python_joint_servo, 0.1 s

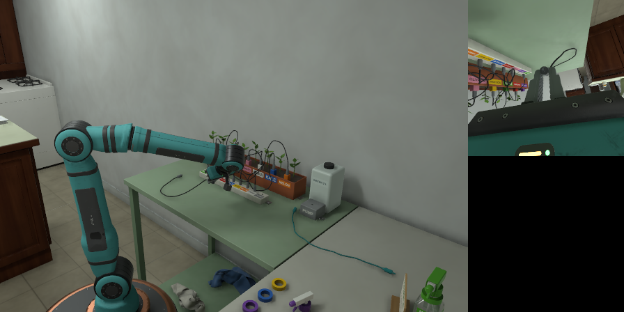R joints 29 -11 115 41 97 -118, 493 -70 143, 5 71 -70, -100 6 -1, 12. Base. Camera -296 -1232 816, 57 73 -37, 79 -61 1
arm.servo_j([0.499, -0.185, 2.006, 0.716, 1.684, -2.063])
arm.gripper.move(0.012)
base.move(0.000, 0.000, 0.000)

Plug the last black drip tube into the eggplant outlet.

arm.servo_j([0.565, -0.098, 2.052, 0.663, 1.639, -2.210])
arm.gripper.move(0.000)
